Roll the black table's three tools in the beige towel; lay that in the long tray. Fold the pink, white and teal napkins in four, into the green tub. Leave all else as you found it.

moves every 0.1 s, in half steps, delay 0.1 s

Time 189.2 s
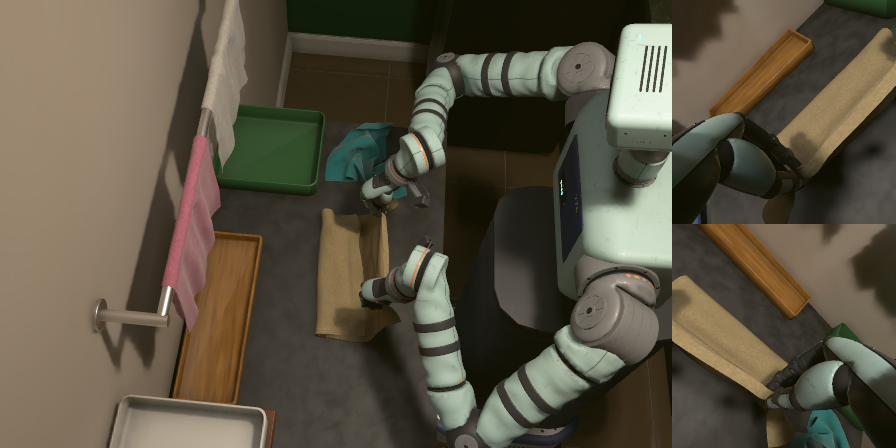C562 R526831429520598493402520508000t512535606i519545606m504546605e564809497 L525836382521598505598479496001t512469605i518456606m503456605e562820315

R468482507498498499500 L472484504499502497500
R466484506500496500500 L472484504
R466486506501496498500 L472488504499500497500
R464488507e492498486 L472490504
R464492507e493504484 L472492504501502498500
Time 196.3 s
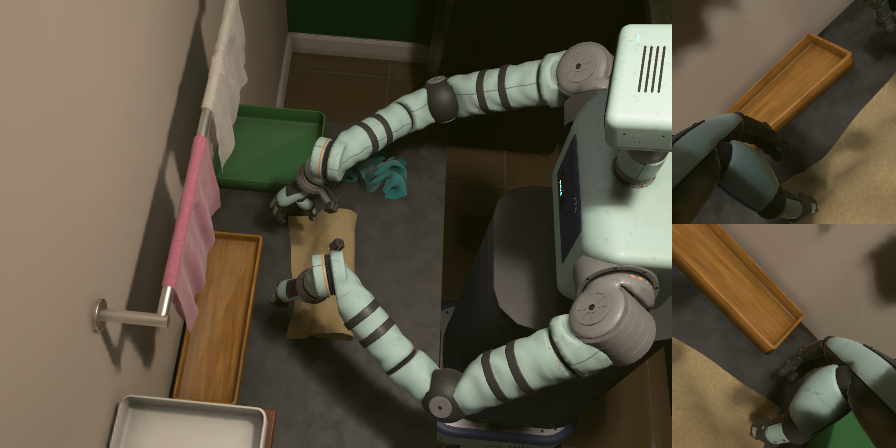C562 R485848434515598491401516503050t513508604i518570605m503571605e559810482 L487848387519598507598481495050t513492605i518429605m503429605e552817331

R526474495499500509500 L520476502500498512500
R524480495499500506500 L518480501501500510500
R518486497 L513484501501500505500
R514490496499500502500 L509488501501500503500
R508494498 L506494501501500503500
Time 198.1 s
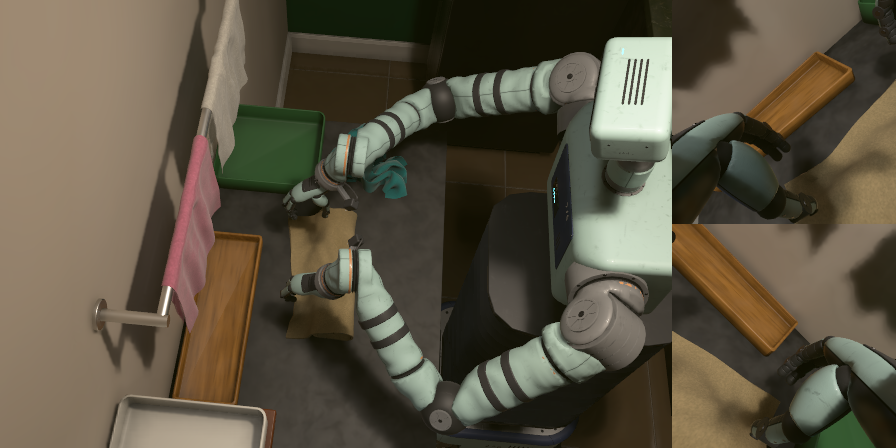C562 R491843432509599490400509504050t513508604i518571605m503571605e559819488 L491843388509599509600491496050t513492605i518429605m503429605e552826328

Re478526501 Le475528506
Re477528500 Le474528505
Re477526500 Le472526504
Re476526502 Le472526504
Re474524501 Le470524503
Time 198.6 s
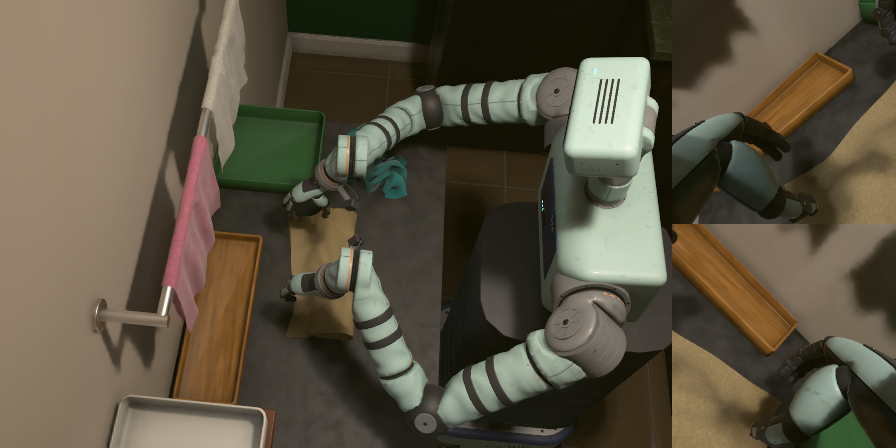C562 R491843432509599490400509504050t513508604i518571605m503571605e554827489 L491842388509599509600491496050t513492605i518429605m503429605e546834329

Re474524501 L503496499e468522502
Re472522500 Le467520501
Re471522502 Le466516499
Re473518503 Le466510494
R503498499e476514502 Le469504493
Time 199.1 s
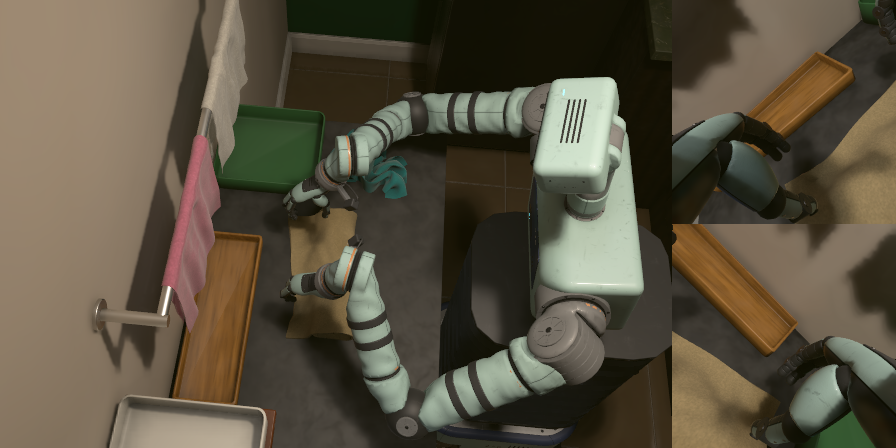C562 R491843432509599490400509504050t513508604i518571605m503571605e547833490 L491842388509599509600492496050t513492605i518429605m503429605e538840328

Re480510502 L503498499e476502493
Re485508503 Le481502496
hold
R502498501e492506498 Le491504499
hold
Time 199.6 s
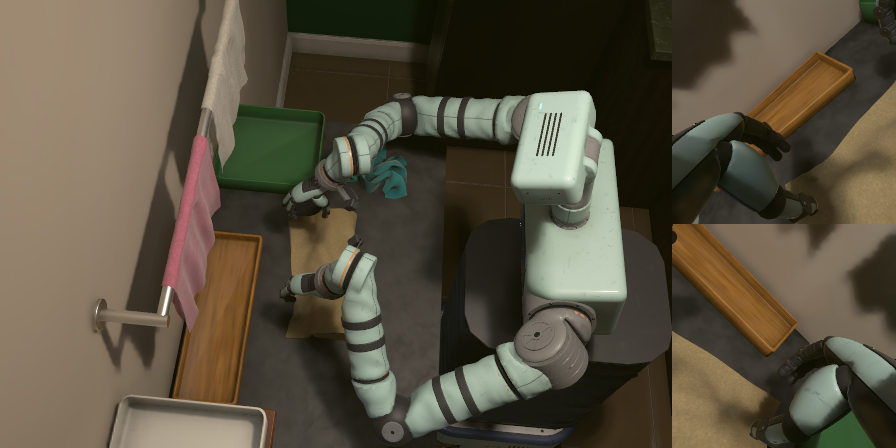C562 R490843432509599490400509504050t513508604i518571605m503571605e542836491 L491842388509599509600491496050t513492605i518429605m503429605e531840326

hold
hold
hold
hold
hold
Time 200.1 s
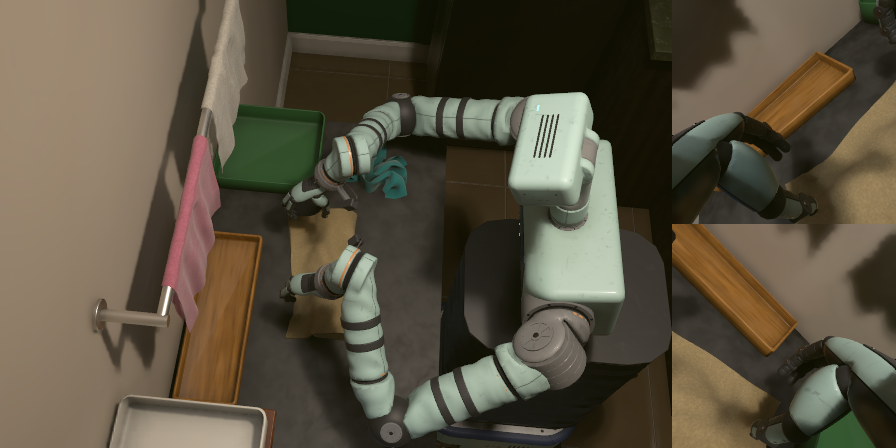C562 R490843432509599490400509504050t513508604i518571605m503571605e541836491 L491842387509599509600491496050t513492605i518429605m503429605e531840325

Le497486489
Le491456467
R503498499 Le491434455
Le495424458
Le496420463
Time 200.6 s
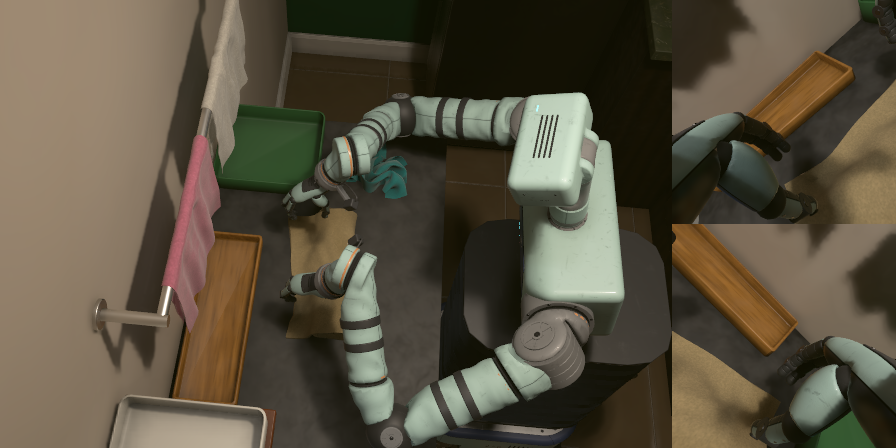C562 R490843432509599490400509504050t513508604i518571605m503571605e541836491 L491843388509599508600492496050t513492605i518429605m503429605e529831319

Le499420469
Le502436478
hold
hold
L502498501
